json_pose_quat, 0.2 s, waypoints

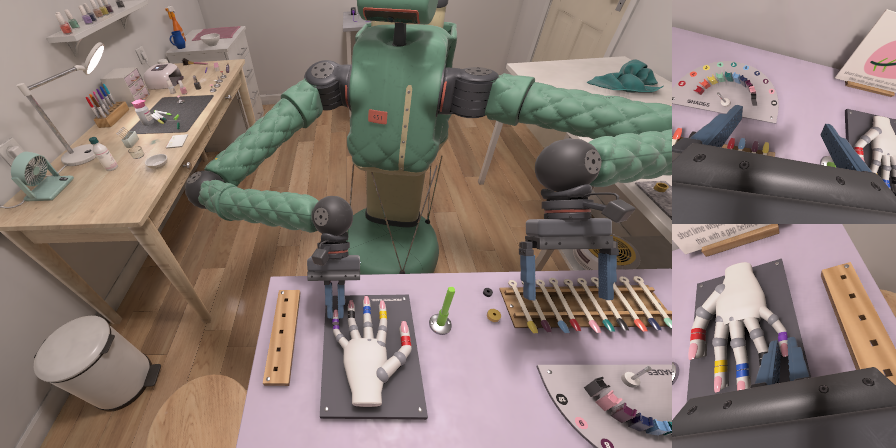R 821 -9 45, 66 16 -74, 23 -97 -1, 12. L 774 389 192, 68 16 -72, 24 -97 1, 110. Base. Camera 1156 131 675, -67 -24 -71, -27 96 -7
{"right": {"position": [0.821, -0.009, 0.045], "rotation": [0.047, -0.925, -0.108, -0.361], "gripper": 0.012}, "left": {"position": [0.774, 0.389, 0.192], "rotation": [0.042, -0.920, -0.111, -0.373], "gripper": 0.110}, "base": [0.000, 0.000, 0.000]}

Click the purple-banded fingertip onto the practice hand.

{"right": {"position": [0.821, -0.009, 0.041], "gripper": 0.000}}
